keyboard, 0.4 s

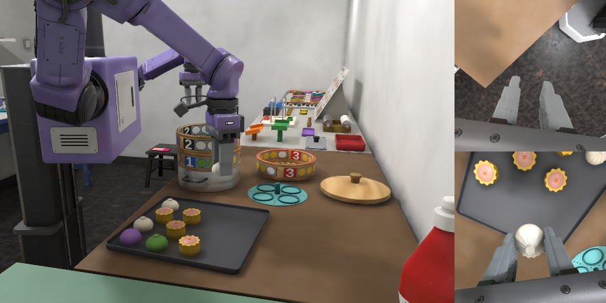R -10 256 793, 0 100 -1, -33 1 94, 37. L -129 212 1442, 0 100 0, -92 0 -40, 29. Base. Camera 1303, 0 27 96, 100 0 0

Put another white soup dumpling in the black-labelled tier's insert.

R> a15 r29 w86 q16 x2
